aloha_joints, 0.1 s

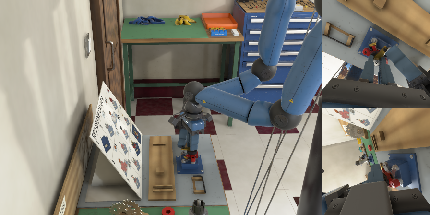R joints 3 -2 71 73 -72 -15, 447 -35 85, 25 89 -37, -10 -36 -93, 0. L joints -35 7 88 0 -96 -127, 408 -13 92, 0 0 -100, 31 -95 0, 16. Torso joints 836. Base. Camera 556 1164 881, -2 -88 -47, -100 3 -1
[-0.609, 0.124, 1.544, -0.001, -1.672, -2.221, 0.17, 0.060, -0.028, 1.242, 1.273, -1.250, -0.271, 0.00, 0.836, 0.000, 0.000, 0.000]

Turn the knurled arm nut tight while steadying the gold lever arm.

[-0.608, 0.123, 1.545, 0.004, -1.667, -2.658, 0.09, 0.056, -0.027, 1.239, 1.274, -1.247, -0.271, 0.00, 0.836, 0.000, 0.000, 0.000]
